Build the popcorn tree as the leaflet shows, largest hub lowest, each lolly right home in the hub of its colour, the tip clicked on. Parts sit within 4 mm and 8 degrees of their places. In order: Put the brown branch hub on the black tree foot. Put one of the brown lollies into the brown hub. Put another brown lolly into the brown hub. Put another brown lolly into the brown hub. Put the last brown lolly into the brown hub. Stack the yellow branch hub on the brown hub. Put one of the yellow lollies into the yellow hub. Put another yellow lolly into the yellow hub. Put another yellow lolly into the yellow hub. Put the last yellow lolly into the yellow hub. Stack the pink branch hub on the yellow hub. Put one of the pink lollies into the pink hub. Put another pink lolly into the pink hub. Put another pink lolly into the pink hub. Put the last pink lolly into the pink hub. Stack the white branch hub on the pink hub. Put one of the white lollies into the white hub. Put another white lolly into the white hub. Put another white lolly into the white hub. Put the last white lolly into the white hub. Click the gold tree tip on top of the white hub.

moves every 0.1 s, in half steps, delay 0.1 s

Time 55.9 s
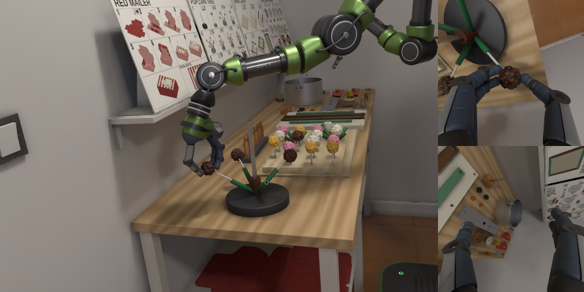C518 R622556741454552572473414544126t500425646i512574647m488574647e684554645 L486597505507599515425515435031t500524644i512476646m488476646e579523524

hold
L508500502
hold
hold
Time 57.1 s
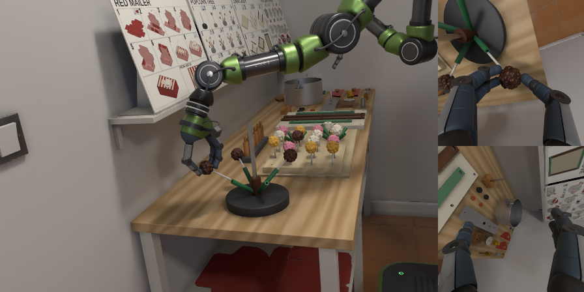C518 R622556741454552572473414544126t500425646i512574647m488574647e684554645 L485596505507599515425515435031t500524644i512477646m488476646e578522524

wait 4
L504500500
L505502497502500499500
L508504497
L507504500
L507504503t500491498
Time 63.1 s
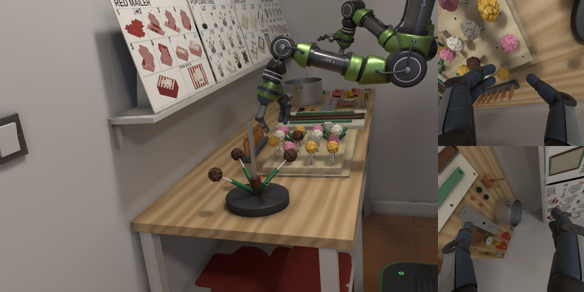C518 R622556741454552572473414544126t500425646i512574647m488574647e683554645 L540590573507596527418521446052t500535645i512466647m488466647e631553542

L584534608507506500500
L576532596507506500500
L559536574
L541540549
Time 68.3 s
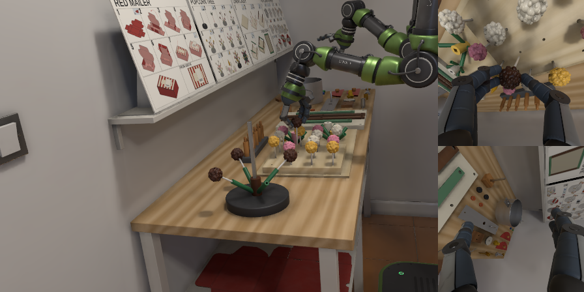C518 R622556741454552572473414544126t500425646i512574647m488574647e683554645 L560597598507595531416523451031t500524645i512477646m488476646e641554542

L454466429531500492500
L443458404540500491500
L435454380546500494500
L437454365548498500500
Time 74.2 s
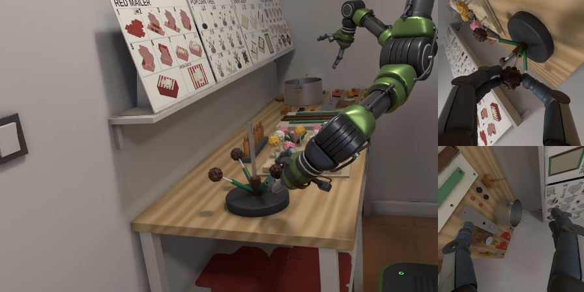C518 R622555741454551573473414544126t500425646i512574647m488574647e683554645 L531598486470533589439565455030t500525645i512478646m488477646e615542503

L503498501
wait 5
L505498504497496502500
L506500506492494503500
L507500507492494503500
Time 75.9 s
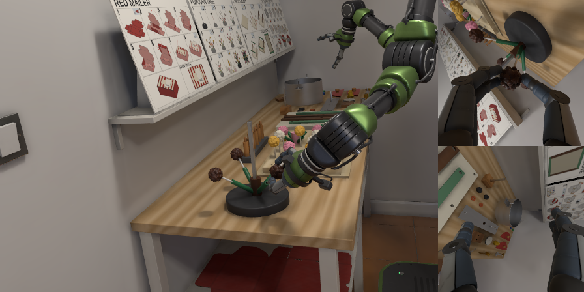C518 R622555740454551573473414544126t500425646i512574647m488574647e683554645 L531599487466536587439562451030t500524645i512477646m488477646e618544507

L500502507
hold
hold
L504498500
L507494496
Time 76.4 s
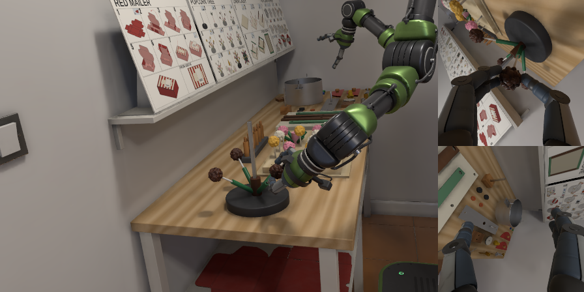C518 R622555740454551572473414544126t500425646i512574647m488574647e683554645 L531599487466536587439562451030t500524645i512477646m488477646e618544507

L507492493
hold
hold
hold
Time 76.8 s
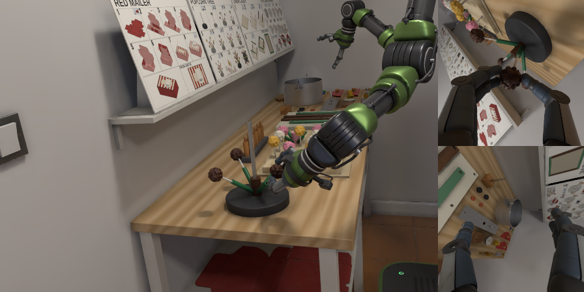C518 R622556741454552573473414544126t500425646i512574647m488574647e683554645 L531598486467536587440563451030t500524645i512477646m488477646e618544506

L503496498
hold
hold
hold
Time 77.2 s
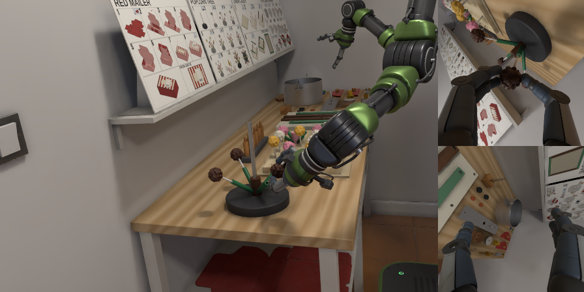C518 R622555741454551573473414544126t500425646i512574647m488574647e683554645 L531598486467536587439562451030t500524645i512477646m488477646e618544506

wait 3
L504500502501498502500
L502500503502496503500
L503502505
L500502504
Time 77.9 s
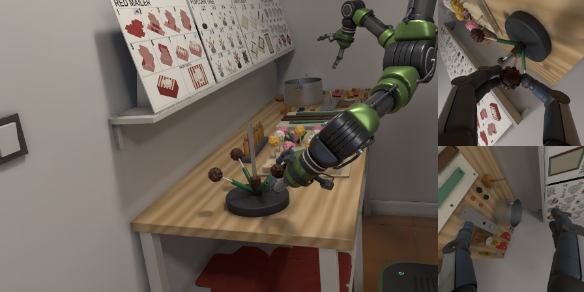C518 R622555741454551573473414544126t500425646i512574647m488574647e683554645 L531598486465535587440562450030t500524645i512477646m488477646e618544506

L500502504
L499502506
L497500507
L498500508
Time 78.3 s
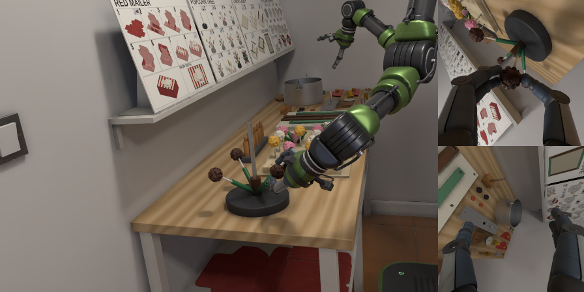C518 R622555741454552572473414544126t500425646i512574647m488574647e683554645 L531599486465535587439562450030t500524645i512477646m488477646e619544507

L500500507
L502502506
hold
hold
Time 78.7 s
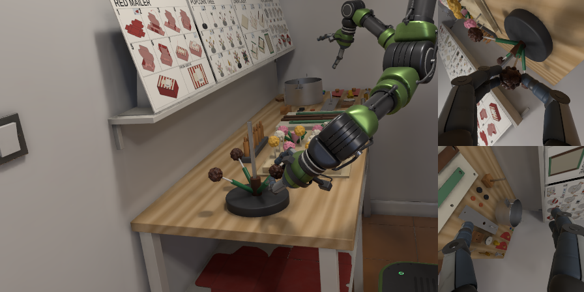C518 R622555741454552572473414544126t500425646i512574647m488574647e683554645 L530599487465535587440562450030t500524645i512477646m488477646e619544507

L501500502
hold
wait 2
L500504507
L497510514
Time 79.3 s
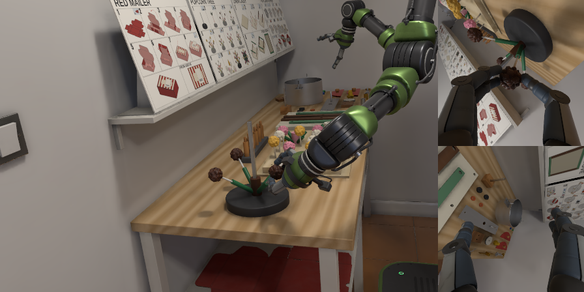C518 R622555741454552572473414544126t500425646i512574647m488574647e683554645 L530599488465535587439562450030t500524645i512477646m488477646e618544507

L494516523
L492518524
L492518524
L493514519498502501500
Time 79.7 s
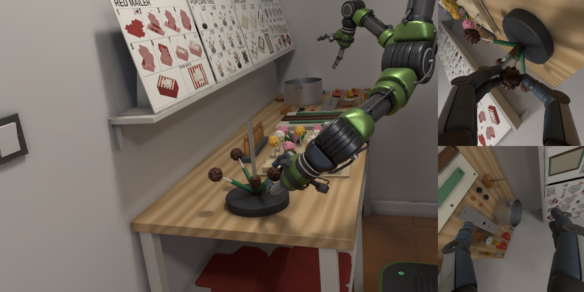C518 R622555741454552572473414544126t500425646i512574647m488574647e683554645 L529602490465535587439562450030t500524645i512477646m488477646e618545508

L497510514
hold
L502504506500500500500
hold
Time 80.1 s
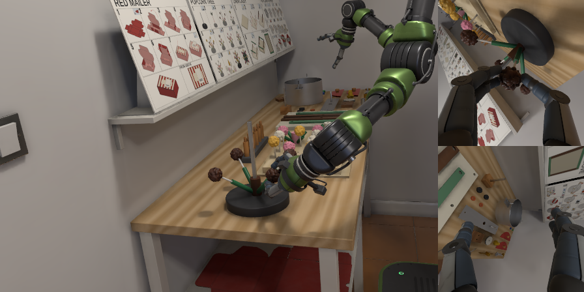C518 R622555740454551572473414544126t500425646i512574647m488574647e683554645 L528603492465535587439562450030t500524645i512477646m488476646e617544509

hold
L500500504t500492498i500506499m500507499
L502498503t500498500i500502500m500502500
Lt500501500i500499500m500499500
Lt500502500i500498500m500498500
Lt500503500i500497500m500497500
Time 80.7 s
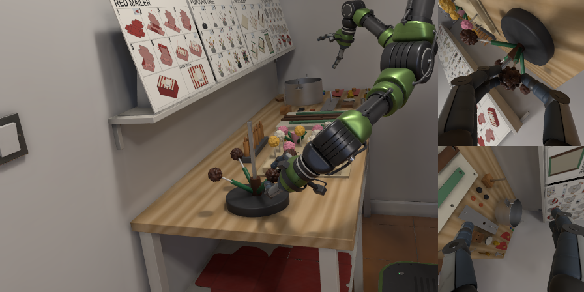C518 R622555741454552573473414544126t500425646i512574647m488574647e683554645 L528603492465535587439562450032t500525645i512476646m488475646e617544509

Lt500504500i500496500m500496500
Lt500506500i500494500m500495500
L503498498t500505500m500496500
Lm500497500
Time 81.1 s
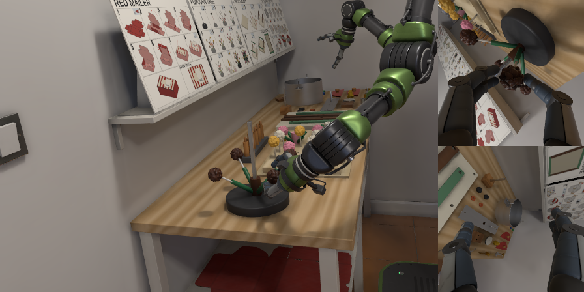C518 R622556741454552573473414544126t500425646i512574647m488574647e683554645 L528603492465535587439562450041t500529645i512472646m488471646e618545509

Li500498500
L501494497t500501500
L497478488
L491458482498500501500
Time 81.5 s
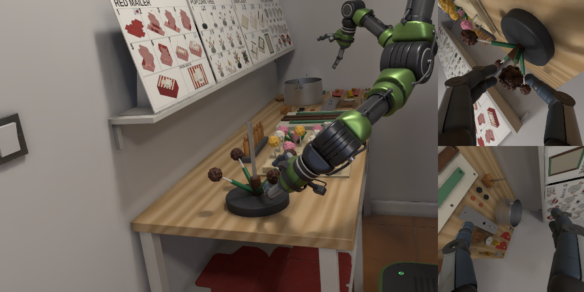C518 R622555741454552573473414544126t500425646i512574647m488574647e683554645 L528603492465535587439562450047t500532645i512469646m488469646e617544509

L490452511487504499500
L493454552473506496500t500496500i500503500m500503500
L501462602461508494500t500497500i500502500m500502500
L509466632453508494500m500503500
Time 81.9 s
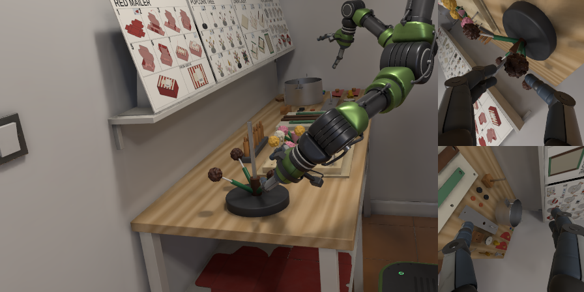C518 R622555740454551573473414544126t500425646i512574647m488574647e683554645 L527598492466540585439560448046t500532645i512469646m488469646e618545511

L520468649453508494500t500497500i500502500m500502500
L529470652455506496500t500493498i500506499m500506499
L543472651458504498500t500499500i500501500m500501500
L555472648461504499500t500502501i500500501
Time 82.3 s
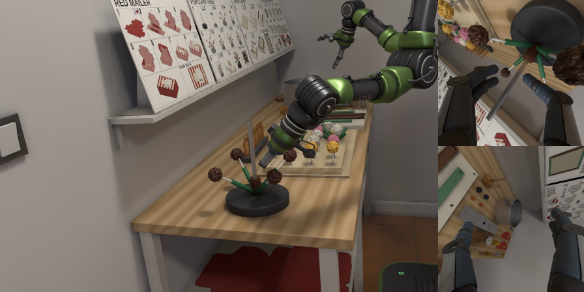C518 R622556741454552573473414544126t500425646i512574647m488574647e683554645 L528594513472561574439548437038t500527645i512472646m488472646e629552527

L566474643465504501500
L576474639469506503500
L584478634472508504500
L591480629474510505500
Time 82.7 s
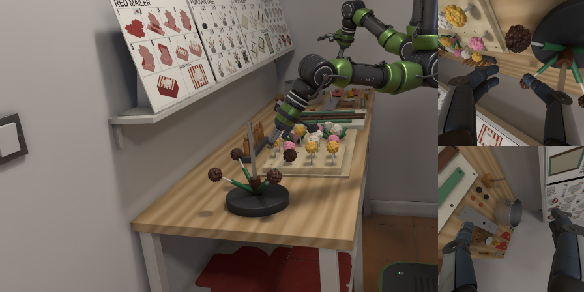C518 R622556741454552573473414544126t500425646i512574647m488574647e683554645 L537590535473575561437534430040t500529646i512472647m488473646e645554537

L596484626475516506500
L600486621477520505500
L603490619480524506500
L604494616481528507500
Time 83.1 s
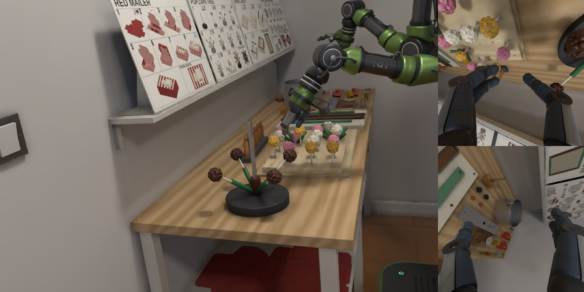C518 R622556741454552572473414544126t500425646i512574647m488574647e683554645 L551588554474582551432522430040t500529646i512472647m488473646e662553538

L605500615483532506500
L604504616484538508500
L604510616485542507500
L602516617487544509500
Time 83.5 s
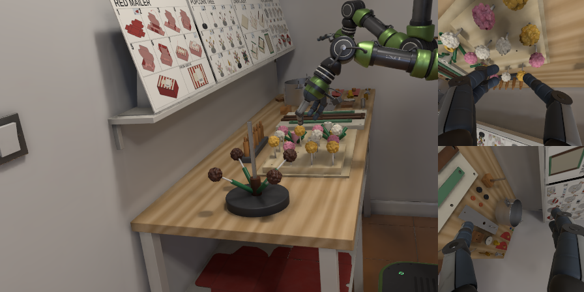C518 R622556741454552572473414544126t500425646i512574647m488574647e683554645 L567587572479586545421512440040t500529646i512472647m488473646e673550529

L597524621488546508500
L594530623490548507500
L586538626490548507500
L580544627492546505500
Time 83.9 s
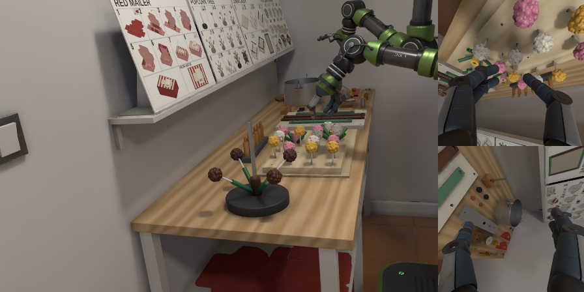C518 R622556741454552572473414544126t500425646i512574647m488574647e683554645 L581591591485589543409505459040t500529646i512472647m488473646e670549517

L570550631491542504500
L561556632491538501500
L550556625491534501500
L542556613492530498500
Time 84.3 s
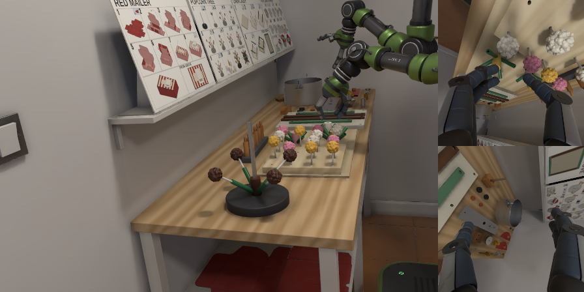C518 R622556741454552572473414544126t500425646i512574647m488574647e683554645 L593598610492591540402500480040t500529646i512472647m488473646e660551518

L529554586494522499500
L520552556
L511540528
L506526513500502500500
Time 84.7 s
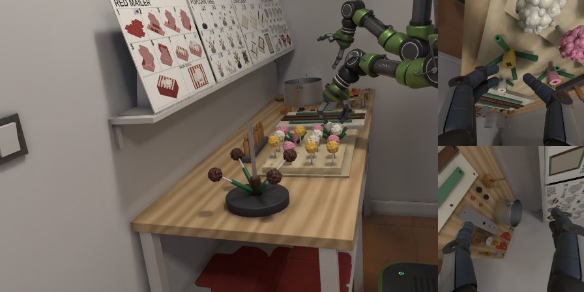C518 R622556741454552572473414544126t500425646i512574647m488574647e683554645 L598607625497593537400500493040t500529646i512472647m488473646e652553526

hold
hold
L502502499
hold
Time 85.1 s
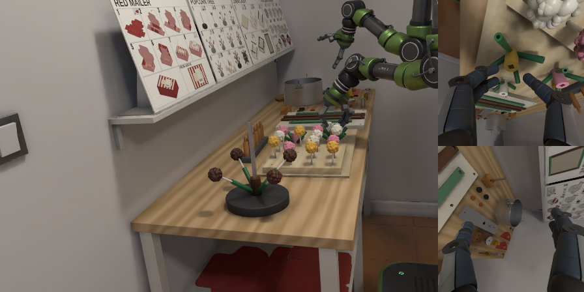C518 R622556741454552572473414544126t500425646i512574647m488574647e683554645 L599610627498593537400500494040t500529646i512472647m488473646e651554528

hold
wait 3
L501500494
hold
hold
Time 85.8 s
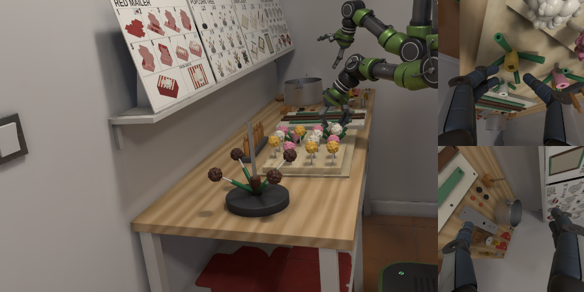C518 R622556741454552572473414544126t500425646i512574647m488574647e683554645 L599610627498593537400500494040t500529646i512472647m488473646e651554528

hold
hold
L500518500
L498536501t500496500i500504500m500503501
L498550501t500494499i500505499m500504500
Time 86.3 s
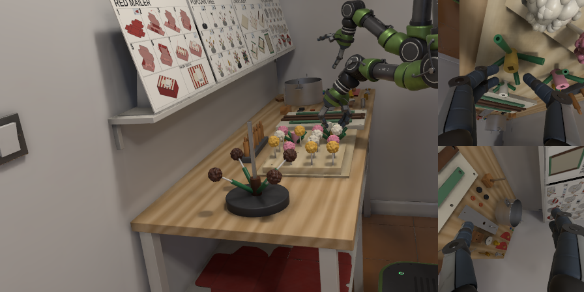C518 R622556741454552572473414544126t500425646i512574647m488574647e683554645 L599611627498593537400500494040t500529646i512472647m488473646e652553528

L498552501t500497500i500503500m500503500
L501538502t500493498i500506499m500505499
L500522500t500501500i500500501m500500501
Li500499500m500499500
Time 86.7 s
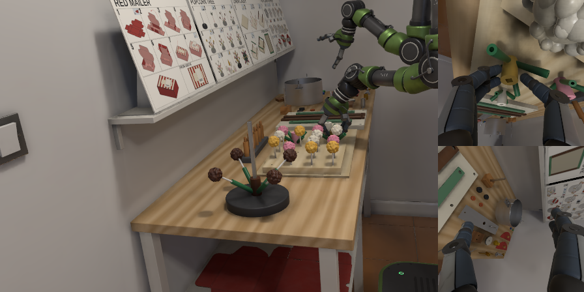C518 R622556741454552572473414544126t500425646i512574647m488574647e683554645 L598619627498593537400500494029t500523645i512477646m488477646e651554529

Lt500498501i500503500m500503500
L502500499i500505500m500506500
Lm500505500
Lt500498500i500505500m500502500
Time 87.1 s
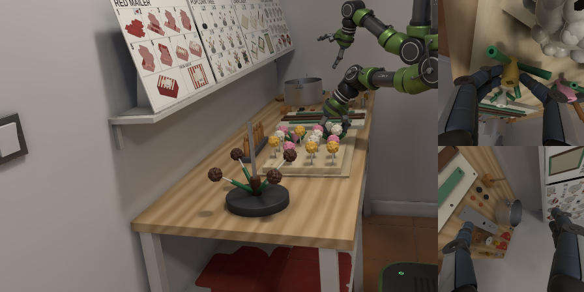C518 R622556741454552572473414544126t500425646i512574647m488574647e683554645 L598619627498593537400500494025t500522646i512480647m488479647e651554529

Li500501500
Lt500489496i500508497m500509497
Lt500479491i500515494m500517494
Lt500479491i500516494m500517494
Lt500482493i500514495
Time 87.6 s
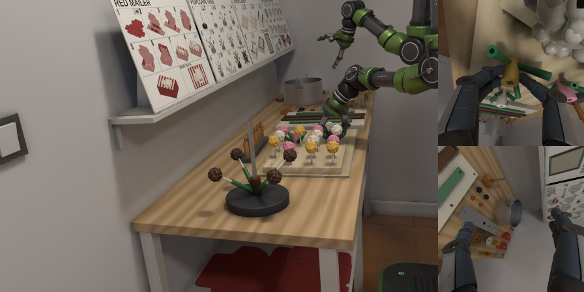C518 R622556741454552572473414544126t500425646i512574647m488574647e683554645 L598619627498593537400500494021t500520645i512482646m488480647e651554529

hold
hold
L501476497
L501454497
L501428497
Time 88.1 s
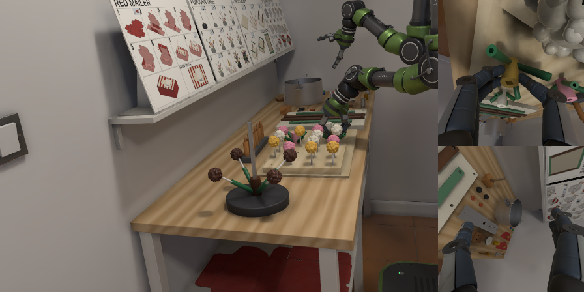C518 R622556741454552572473414544126t500425646i512574647m488574647e683554645 L598619627498593537400500494021t500519644i512482646m488480647e651554529

L502414499500502500500
L502416499
L502430499t500480492i500516494m500518493
L503454498t500478490i500518493m500520492
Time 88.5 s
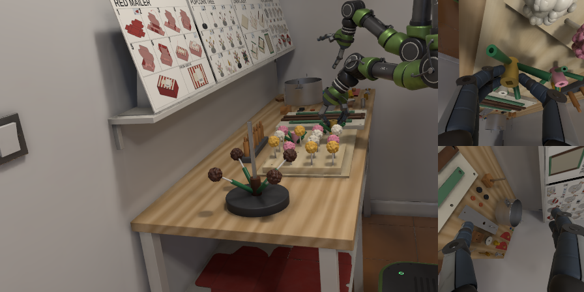C518 R622556741454552572473414544126t500425646i512574647m488574647e683554645 L598608627498593537400500495021t500519644i512482646m488480647e651554528

L502474499t500475489i500520492m500522491
hold
Lt500476489
Lm500523491
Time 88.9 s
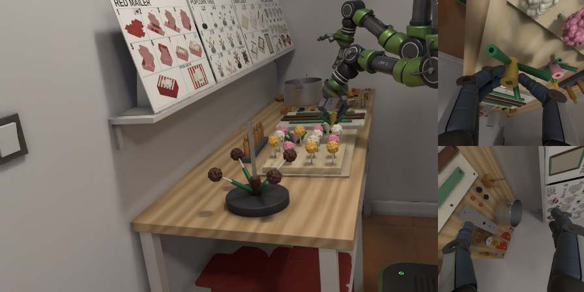C518 R622556741454552572473414544126t500425646i512574647m488574647e683554645 L598602627498593537400500495020t500519644i512482646m488481646e651554528

hold
L500496496
L490486480500496500500
L475474461500492500500
L457458437500488500500
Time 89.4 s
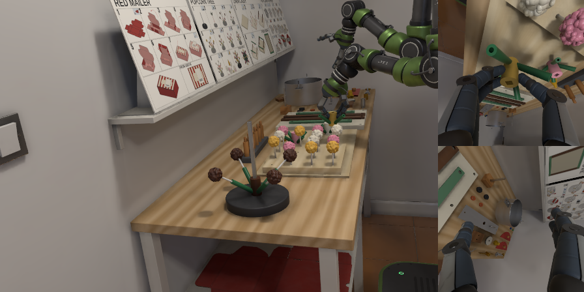C518 R622556741454552572473414544126t500425646i512574647m488574647e683554645 L597601626498593537400500494020t500519644i512482646m488481646e651554528

L444446417502484499500
L433436403500482500500
L427430395500480500500
L424428390500480500500
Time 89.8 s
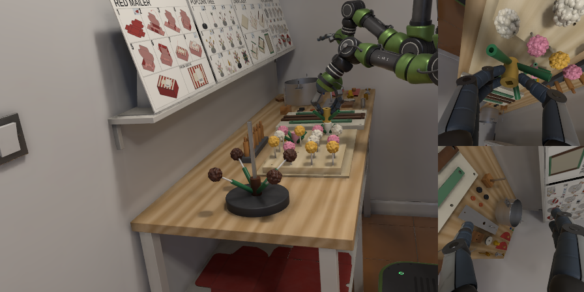C518 R622556741454552572473414544126t500425646i512574647m488574647e683554645 L589593614495593537401501486020t500519644i512482646m488481646e655553525

L421426389500478500500
L422428386499478498500
L422428386499478498500
L422430386497478499500
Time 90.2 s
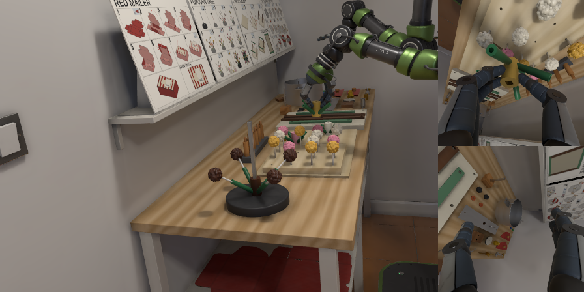C518 R622556741454552572473414544126t500425646i512574647m488574647e683554645 L576582598492593537403502475020t500519644i512482646m488481646e660553526

L419432386498478501500
L419434386498478501500
L418436384500478500500
L420438383499478498500
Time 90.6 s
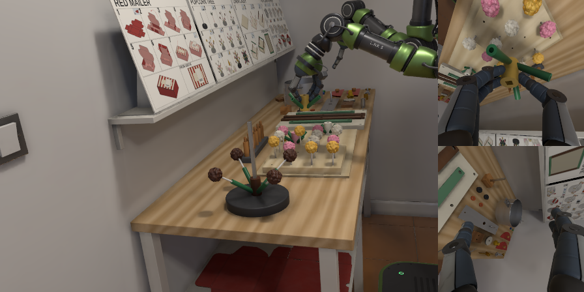C518 R622556741454552572473414544126t500425646i512574647m488574647e683554645 L564572581488593535407502464020t500519644i512482646m488481646e659553531

L419440381499478498500
L417444379497478499500
L416448381497476499500
L415452379497476499500i500521491
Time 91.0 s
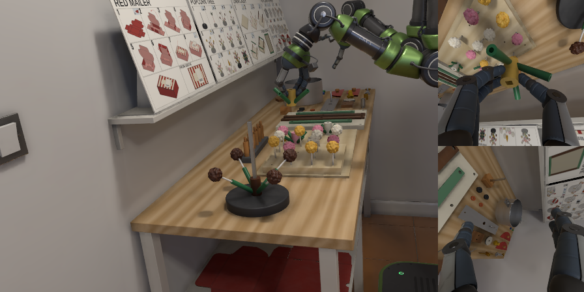C518 R622556741454552572473414544126t500425646i512574647m488574647e683554645 L551563563485593534411503454020t500519644i512482646m488481646e650554537

L415454379497476499500
L414458377499476498500
L415464376499476498500
L414470374500476500500
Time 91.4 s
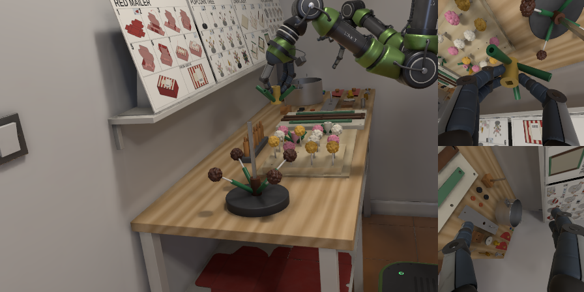C518 R622556741454552572473414544126t500425646i512574647m488574647e683554645 L538557545482593531418503443020t500519644i512483646m488481646e635553538

L415476376498476501500
L420482383498478501500
L427488395497480499500
L444500417497484499500
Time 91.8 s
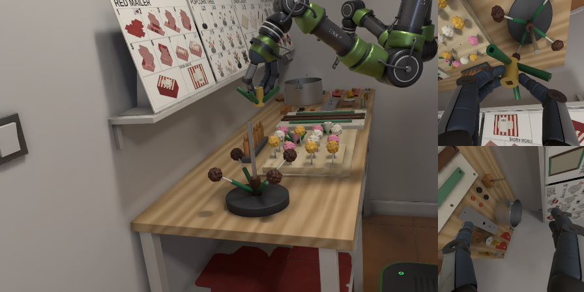C518 R622556741454552572473414544126t500425646i512574647m488574647e683554645 L524554526479593529425504434020t500519644i512483646m488481646e621550534

L460510442498488501500
L478516466
L492516484
L498510494500498500500
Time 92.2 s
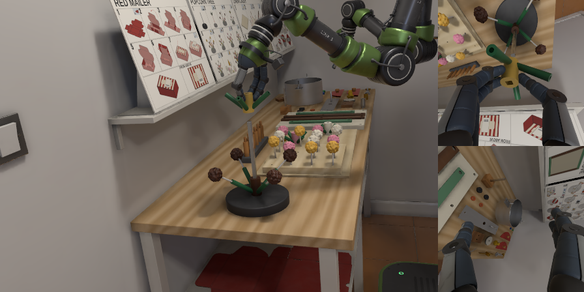C518 R622556741454552572473414544126t500425646i512574647m488574647e683554645 L518555517478594527429504429020t500519644i512483646m488481646e614548530

L502506499
hold
hold
hold
hold
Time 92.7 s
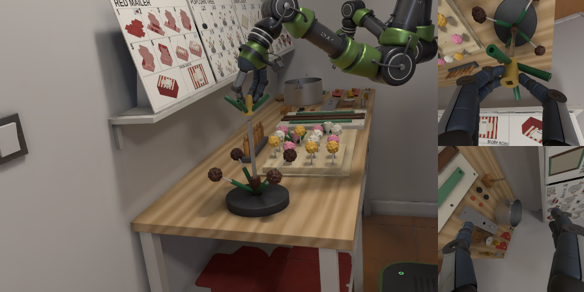C518 R622556741454552572473414544126t500425646i512574647m488574647e683554645 L517556517478594527430504429020t500519644i512483646m488481646e615548530

hold
hold
L504498502
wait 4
Lt500477490m500523490
hold
hold
L502510499
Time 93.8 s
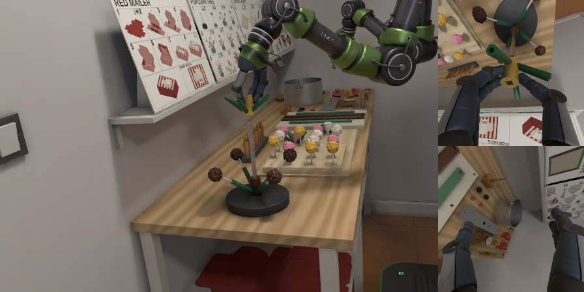C518 R622556741454552572473414544126t500425646i512574647m488574647e683554645 L518556517478594527430504429020t500519644i512483646m488481646e615548530

L502520499
L503524501
L503522501
L503516501499500503500
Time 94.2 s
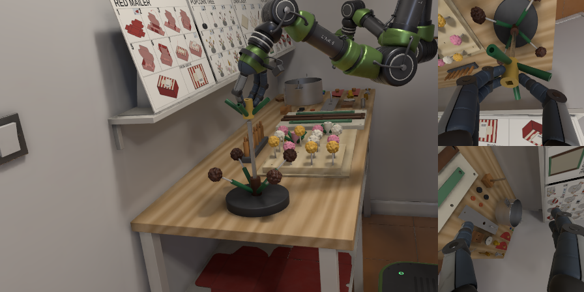C518 R622556741454552572473414544126t500425646i512574647m488574647e683554645 L517559517478594527430504429020t500519644i512483646m488481646e616548531

L502514499
L502512499
L502510499
L504510500
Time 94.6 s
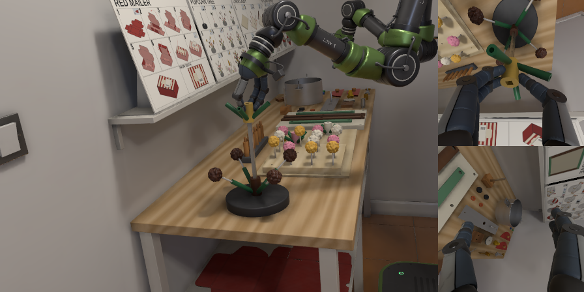C518 R622556741454552572473414544126t500425646i512574647m488574647e683554645 L517562517477593527430503429020t500519644i512483646m488481646e617549531

L504510500
hold
hold
hold
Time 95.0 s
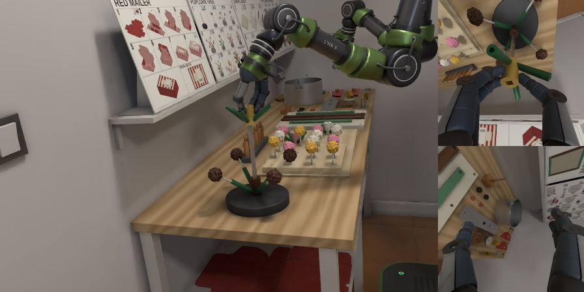C518 R622556741454552572473414544126t500425646i512574647m488574647e683554645 L518563517477593527430503429020t500519644i512483646m488481646e618549531

hold
L502520499
L502544499
L502574499
L502594499
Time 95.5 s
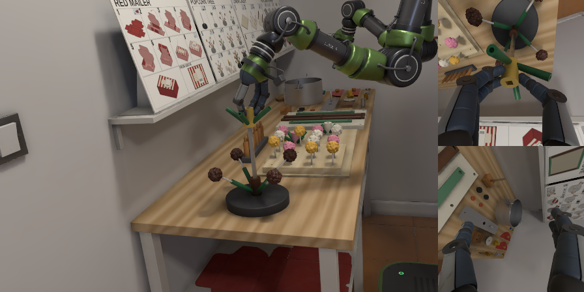C518 R622556741454552572473414544126t500425646i512574647m488574647e683554645 L518566517477593527430503429020t500519644i512483646m488481646e619550531

L502610499
L502618499
L502618499
L502612499
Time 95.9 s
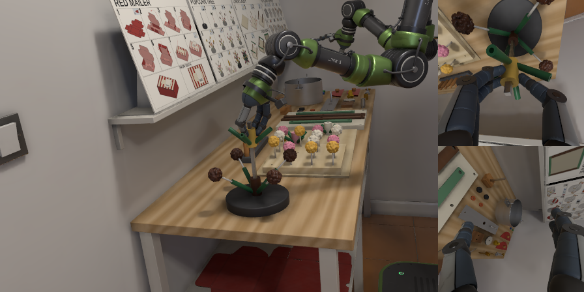C518 R622556741454552572473414544126t500425646i512574647m488574647e683554645 L517581517477593527430503429020t500519644i512483646m488481646e624551532

L502598499
L502580499
L503562498
L503546498
